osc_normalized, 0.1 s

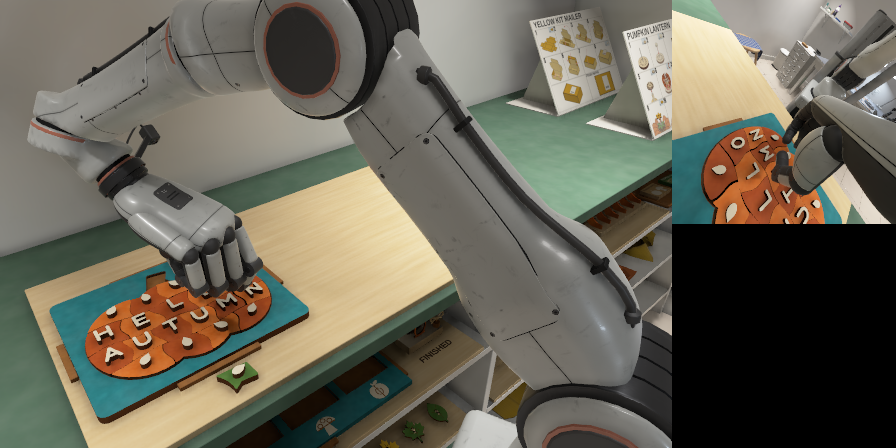R 552 -81 867, -6 -4 -100, -98 -18 7, 5, tips 24 48 154, 26 86 156, 9 62 105, -14 57 93, -30 56 85. Base. Camera 110 336 1313, 43 -75 -50, -87 -49 -3

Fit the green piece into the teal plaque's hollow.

[-0.117, 0.111, -0.014, 0.008, -0.006, -0.114, 0.93, 0.000, 0.000, 0.000, 0.000, 0.000, 0.000, 0.000, 0.000, 0.000, 0.000, 0.000, 0.000, 0.000, 0.000, 0.000, 0.000, 0.000, 0.000]
